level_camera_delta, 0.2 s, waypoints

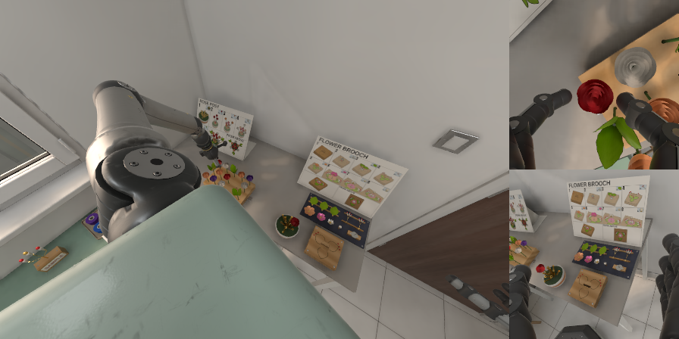R 474 423 22, -4 44 90, 97 24 -7, 126, tips 0 -75 145, 23 74 147, 0 74 147, -23 74 147. L -211 741 637, 15 97 20, 34 14 -93, 45, tips 0 32 145, 23 -100 132, 0 -30 147, -23 -102 129. Base. Head 49 52. Camera 865, 0 79 61, 100 0 0

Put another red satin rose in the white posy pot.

R500500500500500500500 L500508500501500500481t500489500i500497497m500511500r500499500 B500500500 E499499
